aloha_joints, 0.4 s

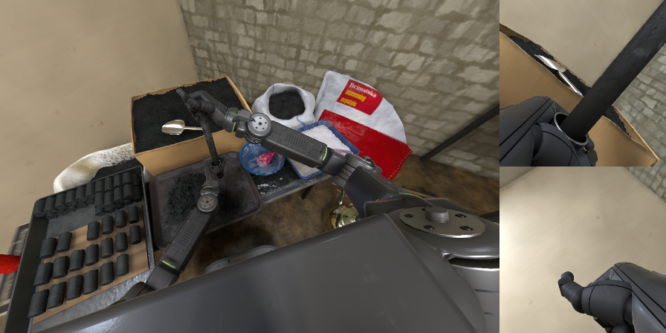R joints 40 34 -51 111 126 -4 3, 494 46 421, -12 99 6, 92 9 38, 0, tips 51 56 84, 17 35 53, 5 32 56, -8 26 53, -19 22 62. L joints 6 9 -42 88 99 24 -4, 531 -33 135, 58 -81 -11, -81 -58 -6, 0, tips 14 -32 102, 16 -44 104, 3 -41 103, -10 -42 102, -24 -49 92. Torso joints 475. Base. Camera 120 -21 682, 52 -16 -84, -29 -96 0
[0.109, 0.155, -0.727, 1.530, 1.736, 0.410, -0.069, 0.00, 0.014, -0.032, 0.102, 0.016, -0.044, 0.104, 0.003, -0.041, 0.103, -0.010, -0.042, 0.102, -0.024, -0.049, 0.092, 0.705, 0.590, -0.896, 1.942, 2.197, -0.066, 0.046, 0.00, 0.051, 0.056, 0.084, 0.017, 0.035, 0.053, 0.005, 0.032, 0.056, -0.008, 0.026, 0.053, -0.019, 0.022, 0.062, 0.475, 0.000, 0.000, 0.000]

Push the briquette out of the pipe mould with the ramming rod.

[0.105, 0.313, -0.851, 1.613, 1.512, 0.234, 0.249, 0.00, 0.015, -0.047, 0.097, 0.017, -0.037, 0.102, 0.004, -0.042, 0.103, -0.010, -0.041, 0.102, -0.023, -0.047, 0.091, 0.774, 0.780, -1.015, 2.173, 2.228, 0.101, 0.107, 0.00, 0.050, 0.056, 0.084, 0.017, 0.036, 0.053, 0.004, 0.034, 0.050, -0.007, 0.027, 0.053, -0.019, 0.022, 0.062, 0.475, 0.000, 0.000, 0.000]
